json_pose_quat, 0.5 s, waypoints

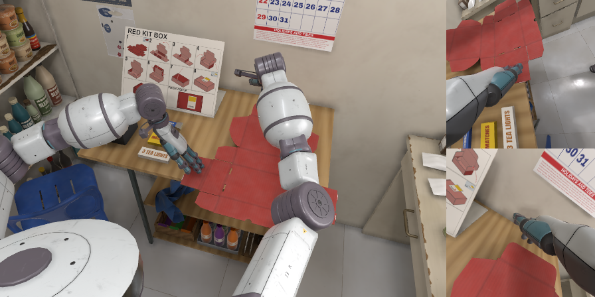R 1061 -132 945, -2 0 -100, 100 -1 -2, 0, tips 83 118 98, 33 101 130, 7 105 138. L 736 138 867, -13 40 -91, -30 85 43, 36, tips 73 -128 92, 38 -178 119, 6 -191 125. Base. Camera 75 -253 1720, 67 18 -72, 28 -96 2
{"right": {"position": [1.061, -0.132, 0.945], "rotation": [0.008, -0.712, -0.703, 0.006], "gripper": 0.000, "thumb": [0.083, 0.118, 0.098], "index": [0.033, 0.101, 0.130], "middle": [0.007, 0.105, 0.138]}, "left": {"position": [0.736, 0.138, 0.867], "rotation": [0.034, 0.163, -0.962, -0.215], "gripper": 0.036, "thumb": [0.073, -0.128, 0.092], "index": [0.038, -0.178, 0.119], "middle": [0.006, -0.191, 0.125]}, "base": [0.000, 0.000, 0.000]}

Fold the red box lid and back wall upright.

{"right": {"position": [1.062, -0.128, 0.873], "rotation": [0.001, -0.712, -0.702, 0.001]}, "left": {"position": [0.735, 0.141, 0.860], "rotation": [0.044, 0.161, -0.955, -0.243], "gripper": 0.021, "middle": [0.007, -0.180, 0.136]}}
